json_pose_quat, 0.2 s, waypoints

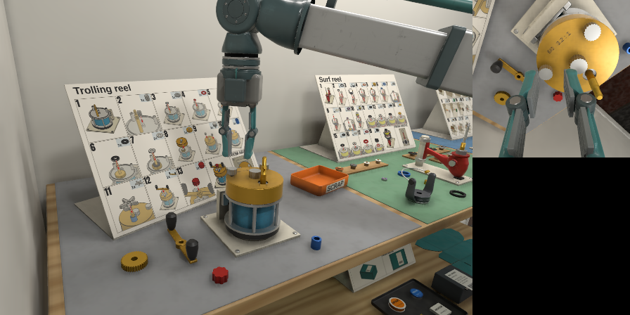R 563 -581 167, 0 0 -100, -74 67 0, 27. Base. Camera 846 -104 336, -48 -82 -32, -87 50 3
{"arm": {"position": [0.563, -0.581, 0.167], "rotation": [0.001, -0.403, 0.915, -0.001], "gripper": 0.027}, "base": [0.000, 0.000, 0.000]}

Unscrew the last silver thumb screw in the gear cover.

{"arm": {"position": [0.553, -0.581, 0.167], "rotation": [0.000, -0.114, 0.994, -0.001]}}
